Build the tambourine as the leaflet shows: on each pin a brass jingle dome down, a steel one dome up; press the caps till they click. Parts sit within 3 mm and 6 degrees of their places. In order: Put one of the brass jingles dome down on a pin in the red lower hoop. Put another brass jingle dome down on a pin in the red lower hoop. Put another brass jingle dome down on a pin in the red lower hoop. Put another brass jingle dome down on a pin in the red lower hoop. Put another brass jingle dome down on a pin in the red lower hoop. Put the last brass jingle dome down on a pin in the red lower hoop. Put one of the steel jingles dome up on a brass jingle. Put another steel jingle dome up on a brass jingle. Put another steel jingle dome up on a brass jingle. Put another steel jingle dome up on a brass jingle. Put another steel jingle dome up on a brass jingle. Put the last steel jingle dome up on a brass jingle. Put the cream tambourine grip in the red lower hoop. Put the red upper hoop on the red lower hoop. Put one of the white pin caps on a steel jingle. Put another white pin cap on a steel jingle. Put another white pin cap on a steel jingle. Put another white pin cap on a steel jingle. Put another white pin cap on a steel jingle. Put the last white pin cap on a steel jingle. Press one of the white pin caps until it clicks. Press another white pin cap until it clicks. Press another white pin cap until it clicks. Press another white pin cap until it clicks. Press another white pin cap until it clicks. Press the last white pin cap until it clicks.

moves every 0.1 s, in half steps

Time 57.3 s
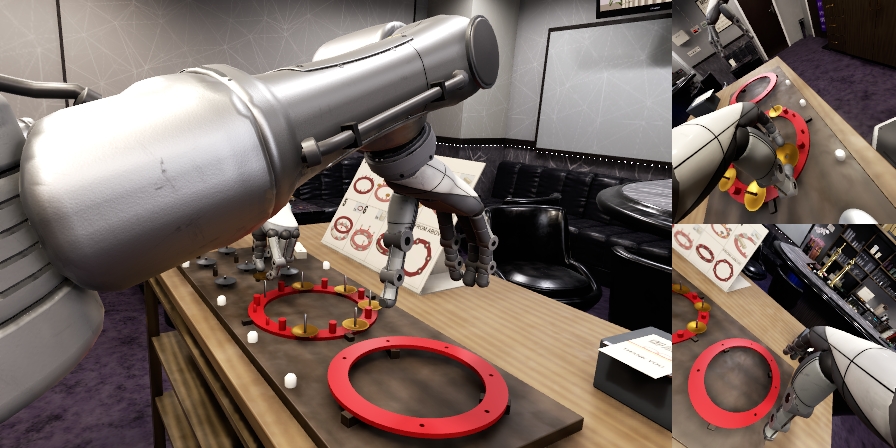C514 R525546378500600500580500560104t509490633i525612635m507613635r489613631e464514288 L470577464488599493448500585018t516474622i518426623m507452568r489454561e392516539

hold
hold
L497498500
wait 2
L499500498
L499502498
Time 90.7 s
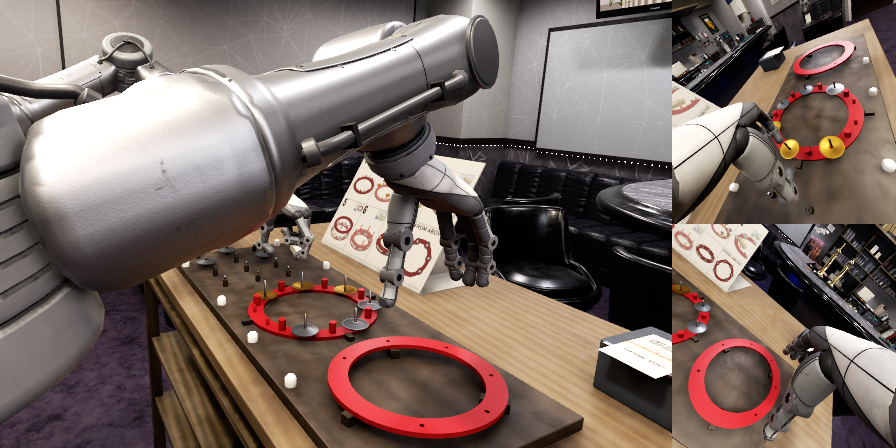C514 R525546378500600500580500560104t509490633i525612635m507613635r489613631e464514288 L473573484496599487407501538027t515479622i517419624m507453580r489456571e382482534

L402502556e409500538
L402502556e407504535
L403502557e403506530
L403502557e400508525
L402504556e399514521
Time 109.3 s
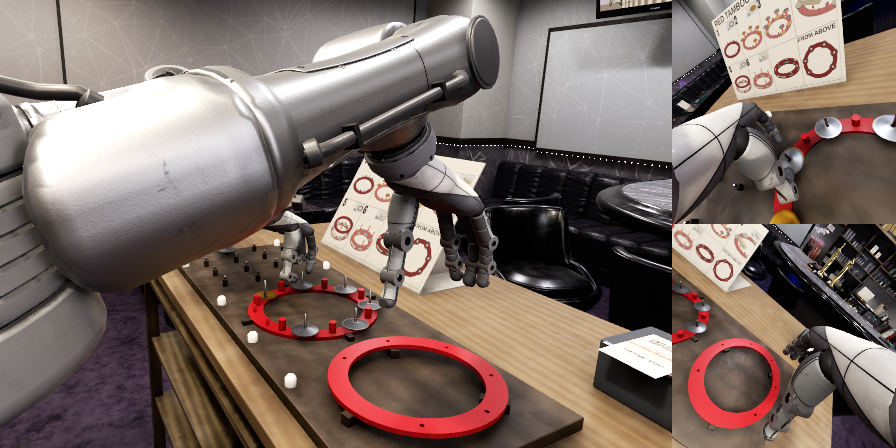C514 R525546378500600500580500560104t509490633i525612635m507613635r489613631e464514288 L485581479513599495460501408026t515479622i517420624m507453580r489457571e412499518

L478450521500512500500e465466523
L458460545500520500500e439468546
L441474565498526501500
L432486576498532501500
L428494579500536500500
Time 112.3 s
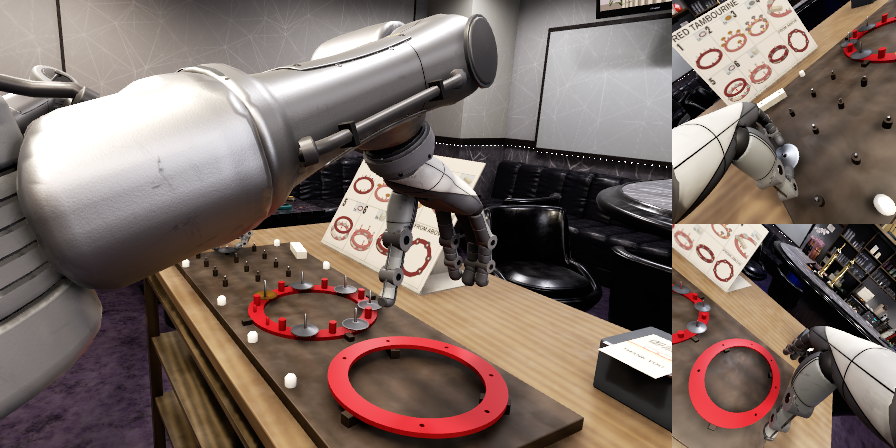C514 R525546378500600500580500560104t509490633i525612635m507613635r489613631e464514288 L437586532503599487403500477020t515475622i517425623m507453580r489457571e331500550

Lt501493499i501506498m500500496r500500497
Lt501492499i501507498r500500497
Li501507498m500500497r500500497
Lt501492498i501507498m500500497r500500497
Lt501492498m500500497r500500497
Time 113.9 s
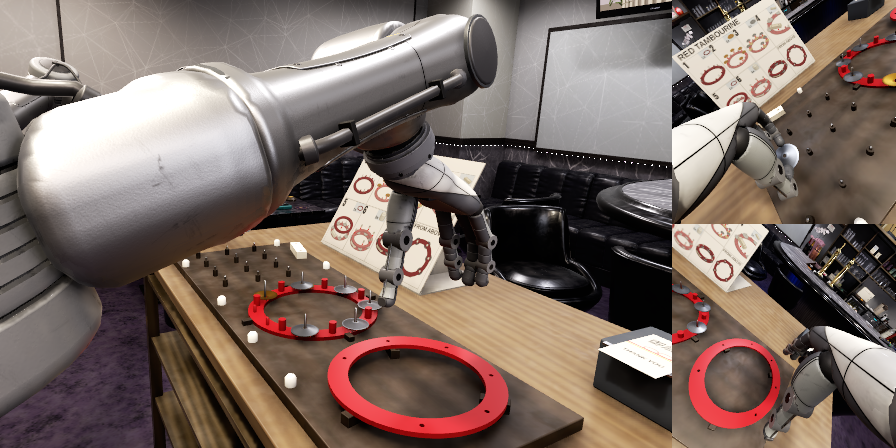C514 R525546378500600500580500560104t509490633i525612635m507613635r489613631e464514288 L442575523503599487403500477020t515475622i517426624m507452570r489454562e334495549

L545492401e586494500
L547496397e600496495
L547498395e603498492
L547498395e608502486
L547498397499500498500e608502479
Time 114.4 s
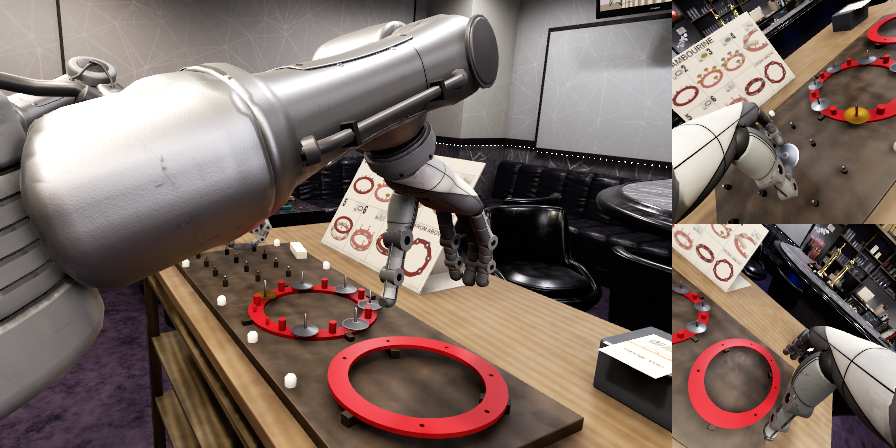C514 R525546378500600500580500560104t509490633i525612635m507613635r489613631e464513288 L454574497503599487403500477020t516475622i518426624m507452571r489454563e359494547

L547498397e609502471
L547498397e609502463
L543502402e604506460
L537506414e591506459
L529510430
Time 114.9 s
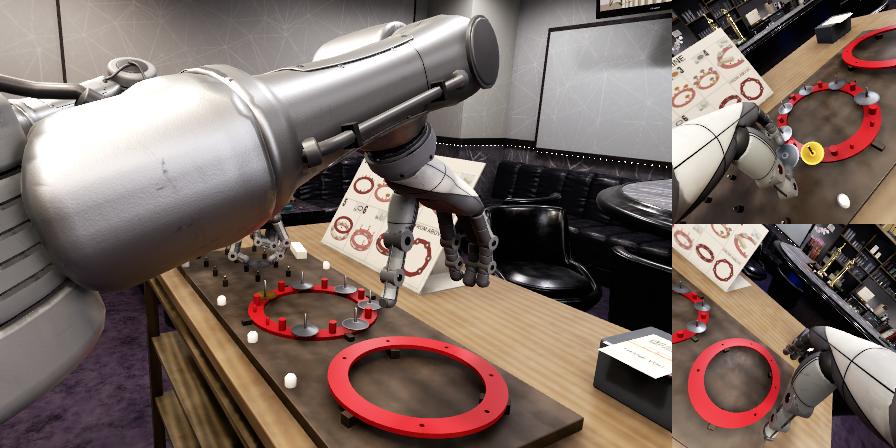C514 R526546378500600500580500560104t509490633i525612635m507613635r489613631e464514288 L466574471503599487403500477020t516475622i518426624m507452571r489454563e386494537

L519514454
L510518476
L501514492
hold
hold
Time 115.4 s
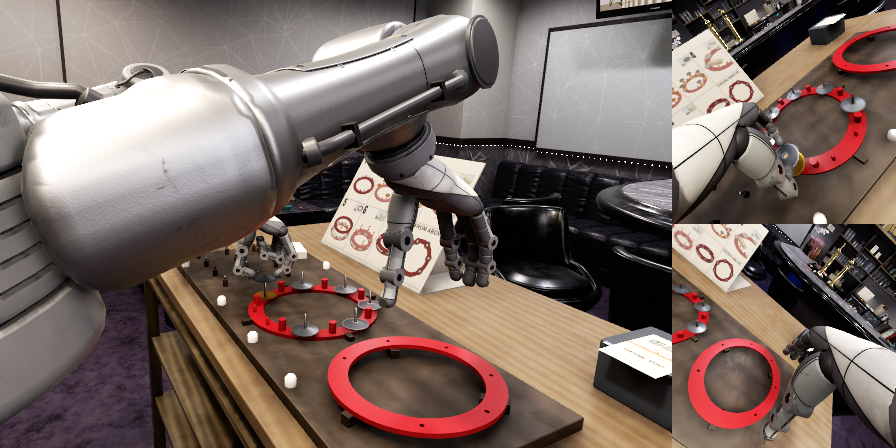C514 R525546378500600500580500560104t509490633i525612635m507613635r489613631e464514288 L469578465503599487403500477020t516475622i518426624m507452571r489454563e393497534

hold
hold
L498500501
hold
L498504501
L498508501
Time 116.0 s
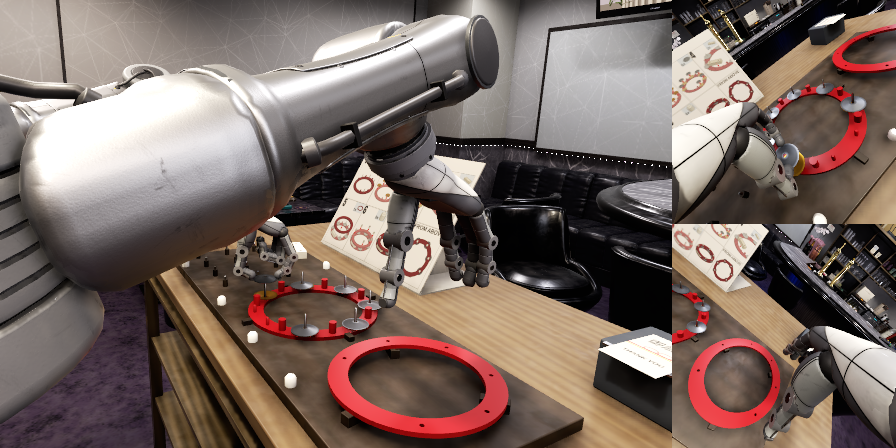C514 R525546378500600500580500560104t509490633i525612635m507613635r489613631e464514288 L470579465503599487403500477020t516475622i518426624m507452571r489454563e393498534

L497510502
L497510502
L496510501
L497510500
L498510501
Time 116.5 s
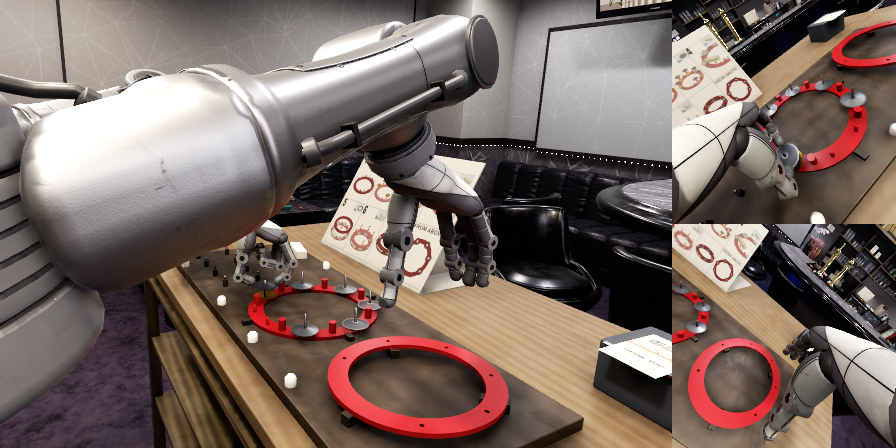C514 R525546378500600500580500560104t509490633i525612635m507613635r489613631e464514288 L469581465503599487403500477020t516475622i518426624m507452571r489454563e394500535

L498510501
L496510501
L496510501
L498510501
L498508501
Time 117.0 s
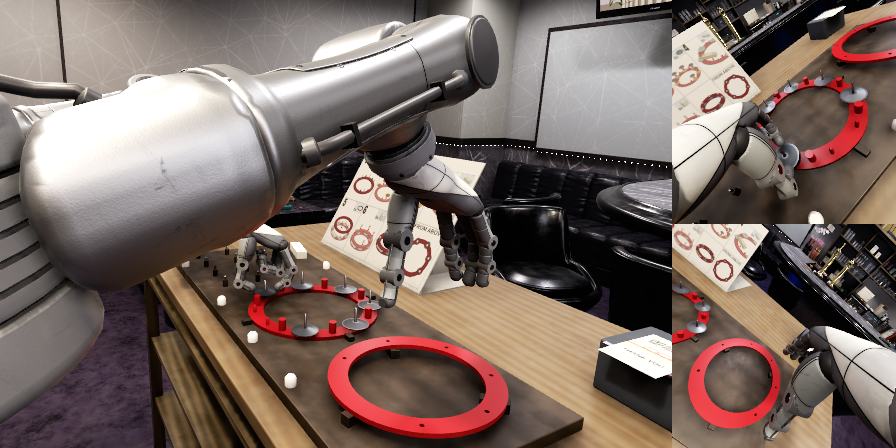C514 R525546378500600500580500560104t509490633i525612635m507613635r489613631e464514288 L470585465503599487403500477020t516475622i518426624m507452571r489454563e395503535

L497504500
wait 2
Lm500500501
Lt500498500i500502499m500501503r500501502
Lt499501500i499498500m500501506r500501505
Lt499504500i499494500m500500507r500501506
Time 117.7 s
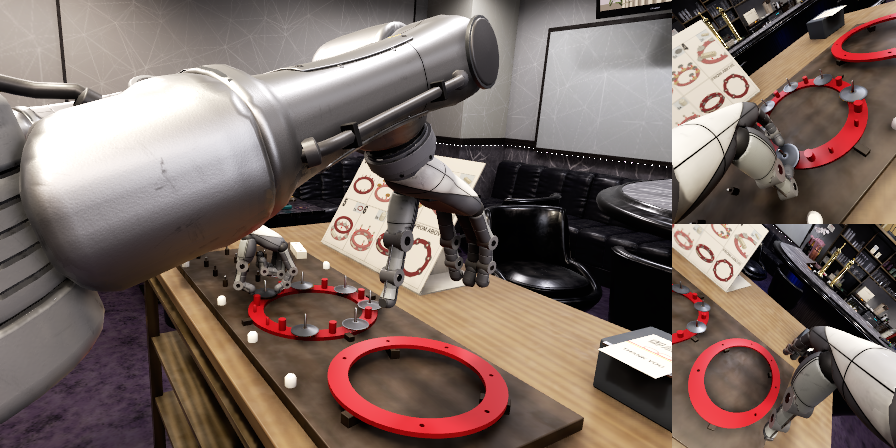C514 R525546378500600500580500560104t509490633i525612635m507613635r489613631e464514288 L470585465503599487403500477019t516475622i517426624m507453574r489455565e395504535

L498486501m500500506r500501506
L498470501t499504500m500500504r500501504e495474496
L497450502t500502500e490454493
L498434504
L499430516
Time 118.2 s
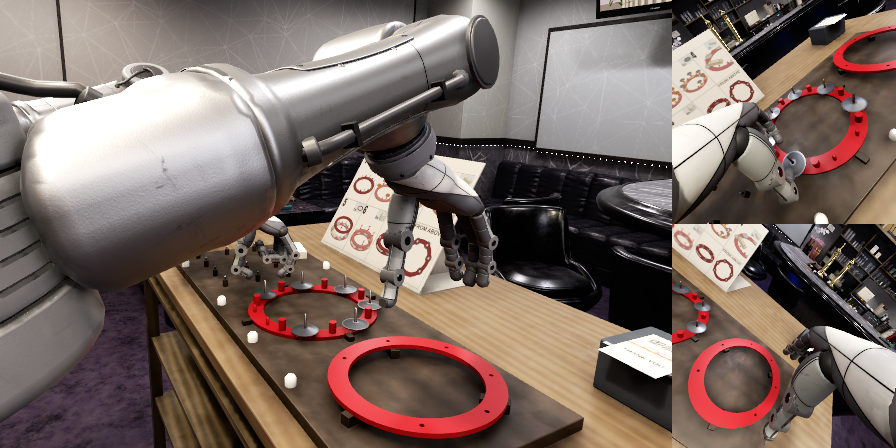C514 R525546378500600500580500560104t509490633i525612635m507613635r489613631e464513288 L470576465503599487403500477027t515479622i517420624m507453580r489457571e392496534

L502438533
L504452556
L507464571
L506478567
L503488552e471494511
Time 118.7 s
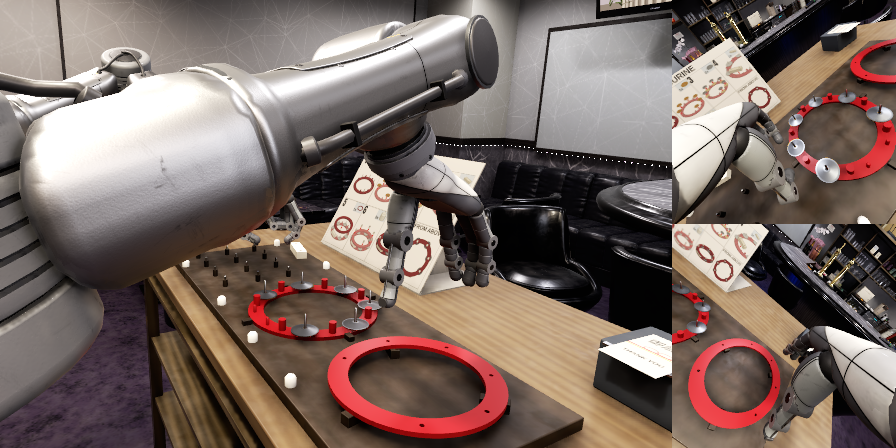C514 R525546378500600500580500560104t509490633i525612635m507613635r489613631e464513288 L471565478503599486403500477027t515479622i517420624m507453580r489457571e381489538

L501494529e487494502
hold
L498498501
hold
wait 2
Lt500500501i500499501m500500501
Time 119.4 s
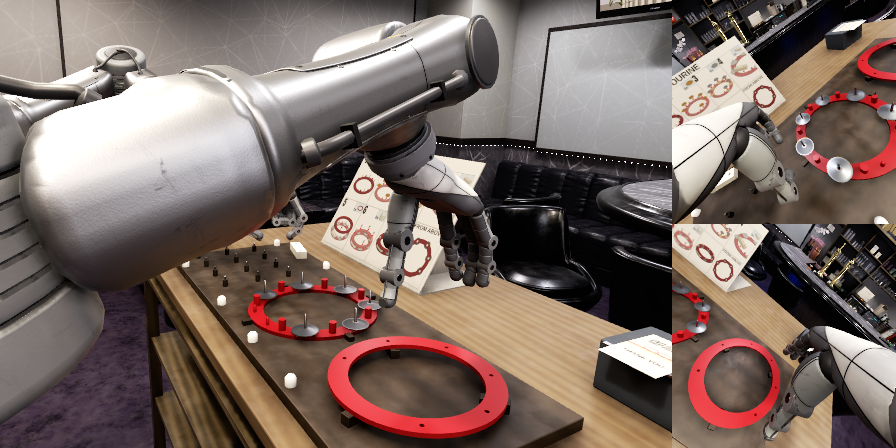C514 R525546378500600500580500560104t509490633i525612635m507613635r489613631e464514288 L472564482503599487403500477027t515479622i517420624m507453580r489457571e379488538

Lt499505506i501492507m499499512
Lt496516511i502480511m498485536
Lt495526510i506473509m499461550
Lt496524505m501439541
Li506492501m502454519
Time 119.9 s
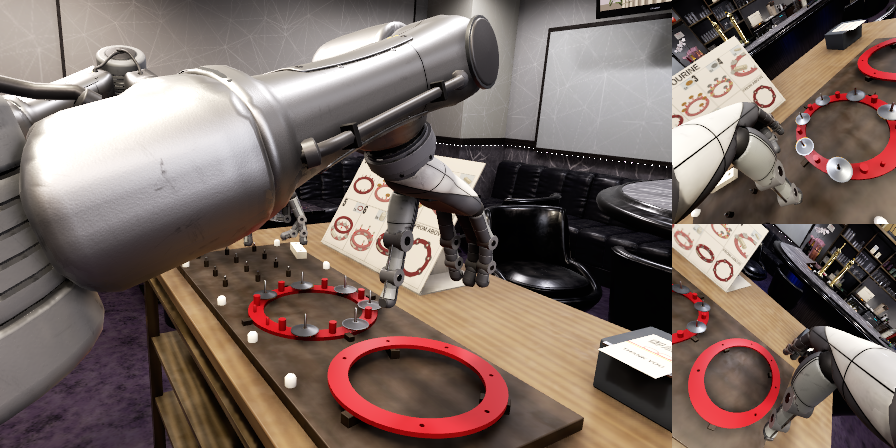C514 R525546378500600500580500560104t509490633i525612635m507613635r489613631e464514288 L472564482503599487403500477082t510503635i522392635m505418632r489457571e379488538

Lt499507499i504496500m501472503
Lm500488499
Lm500493500
Lt500501500
L496496505t501494501i500504500m500506500
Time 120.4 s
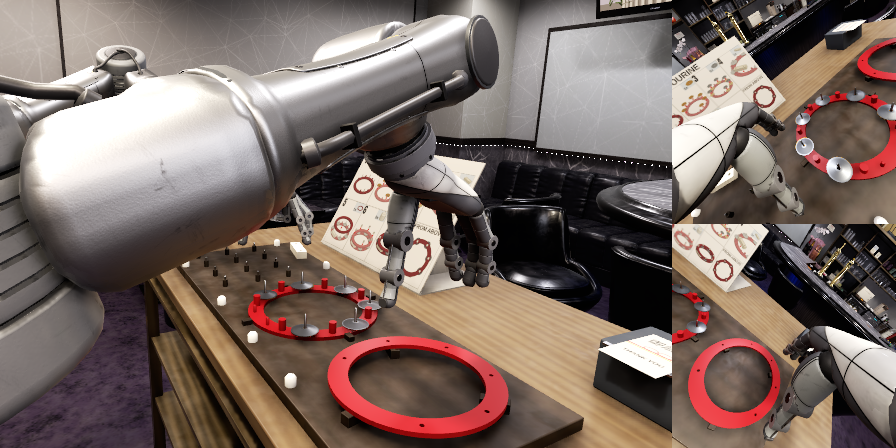C514 R525546378500600500580500560104t509490633i525612635m507613635r489613631e464514288 L472564482503599487403500477104t509510633i525388635m507387635r489457571e379488538

L498492514t502490501i500508501m500510500
L501490526t502488501i500510500m500512500
L504492539503498500500t502489500i500510500m500511500
L503496549t502490500i500511500m500511500
L503500552503498500500t502490500i500511500m500511500
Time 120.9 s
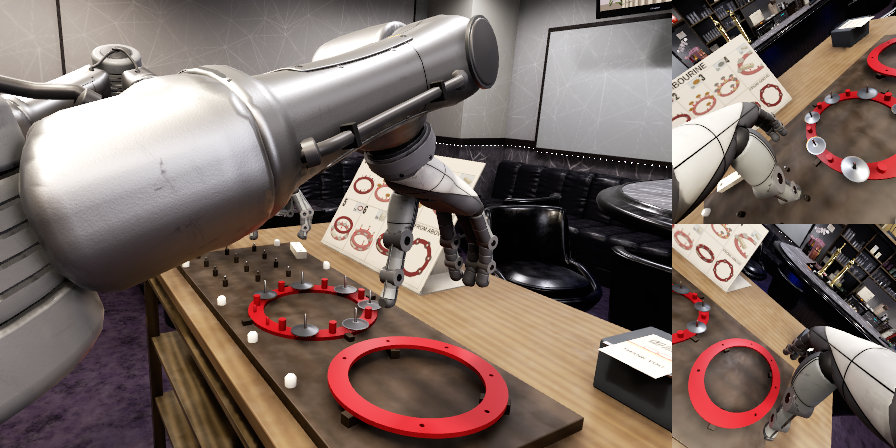C514 R525546378500600500580500560104t509490633i525612635m507613635r489613631e464514288 L473563490503599488403500476075t511494634i525402636m507404635r489457571e375487540

L503500552503498500500t502489500i500511500m500511500
L502498550t502489500i500511500m500511500
L505498551503498500500t502490500i500511500m500511500e490496503
L505498551506498501500t501491500i500511500m500505500
L505496551t500498500i500505500m500505500
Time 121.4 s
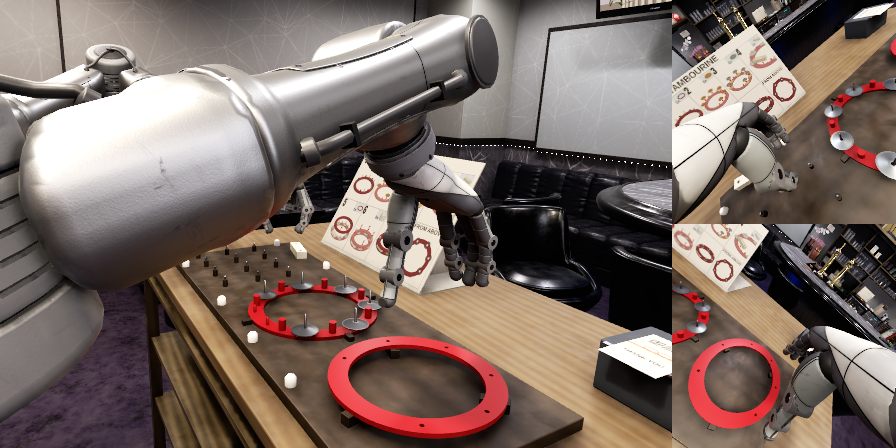C514 R525546378500600500580500560104t509490633i525612635m507613635r489613631e464514288 L474563503502600490403500475043t514479634i525420636m506420635r489457571e371487541

L502498550t500498500i500504500m500504500
L502500550503498500500t500501500m500501500
L503500549506498501500t500495499i500504499m500502499r500500498
L505498551506498501500t500499500i501500500m500501500r500500501
L505496551i501500500m500501500r500500501
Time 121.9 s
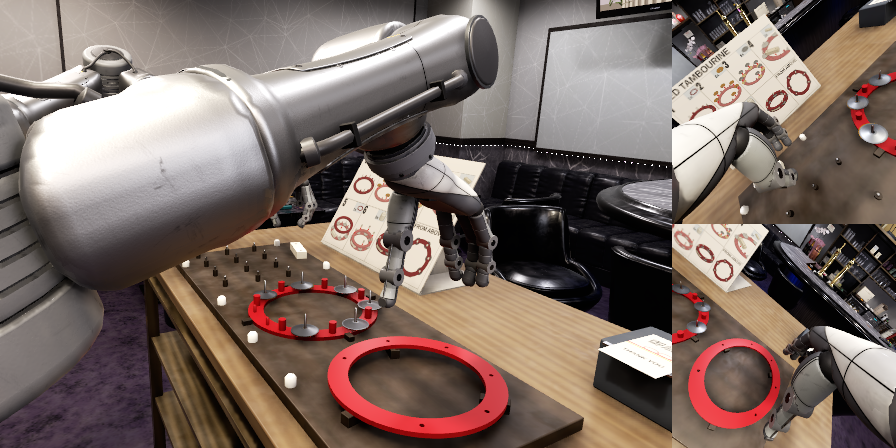C514 R525546378500600500580500560104t509490633i525612635m507613635r489613631e464514288 L476563516501600494403500474035t514476634i525425635m506423635r489457570e369488542

L503498549503498500500t500496500i500501500m500502500r500500499e500498500
L503500549504498499500t500499500i500499500m501500500r499500500e502498499
L503502549506498501500t500499500r499500500
L503508549m500499500r500500501
L504516546503498500500
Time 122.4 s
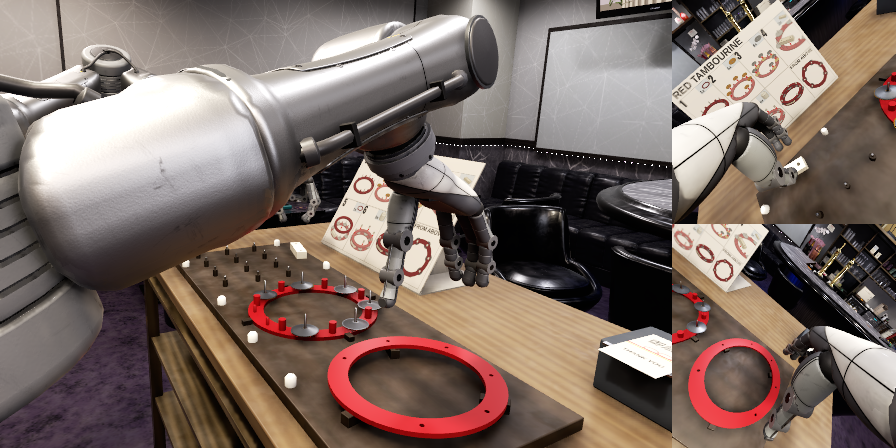C514 R525546378500600500580500560104t509490633i525612635m507613635r489613631e464514288 L477564529500600496404499473035t514475634i526424635m507424635r489457571e368488542

L503526542504498499500
L502532533
L500540527503500500500
L500544517503500500500
L500544510503498500500
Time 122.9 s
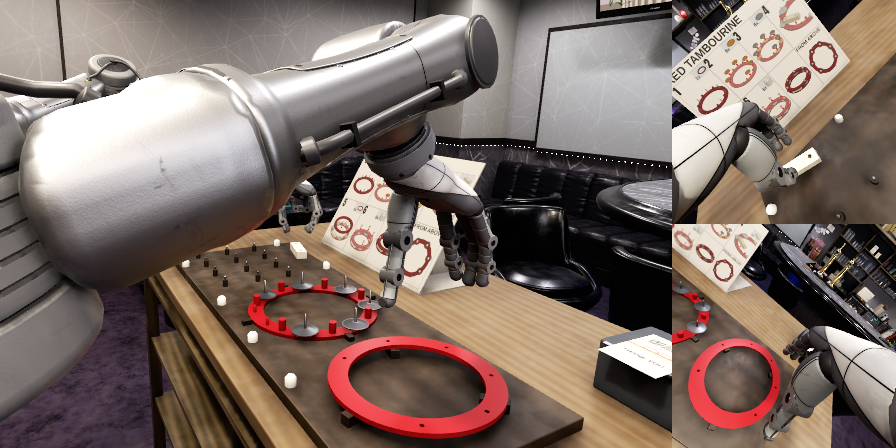C514 R525546378500600500580500560104t509490633i525612635m507613635r489613631e464514288 L478573538500600499404499472035t514475634i526423635m507423635r489457571e370494544

L498536504
L497524502502500499500
L497512500e509506499
L497504500
hold
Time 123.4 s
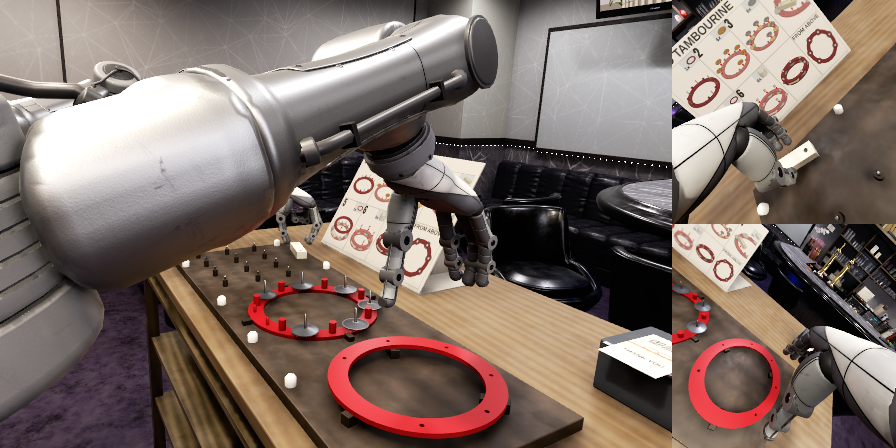C514 R525546378500600500580500560104t509490633i525612635m507613635r489613631e464514288 L478579538500600500404500472035t514475634i526423635m507423635r489457571e371497545

hold
hold
L498514501
L500526503
L500528503
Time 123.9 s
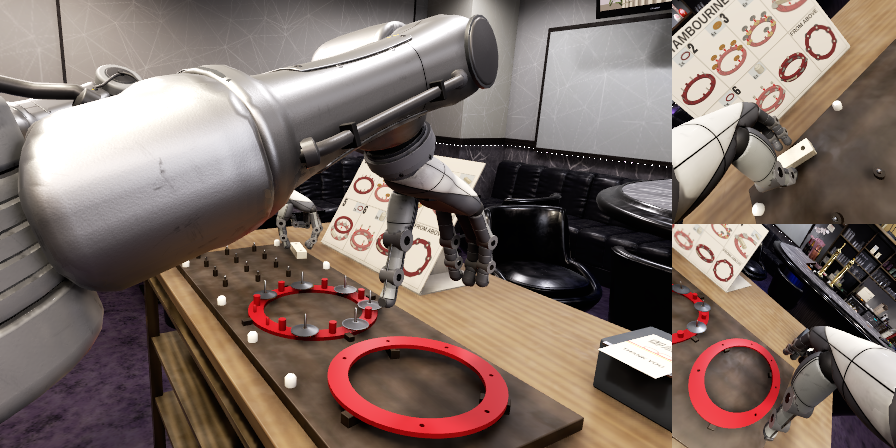C514 R525546378500600500580500560104t509490633i525612635m507613635r489613631e464514288 L479582538500600500404500472035t514475634i526423635m507423635r489457571e372498545

L498516501
L497508500
hold
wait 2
L500498500t500497500i500504500m500503500
Lt501496500i500505500m500505500
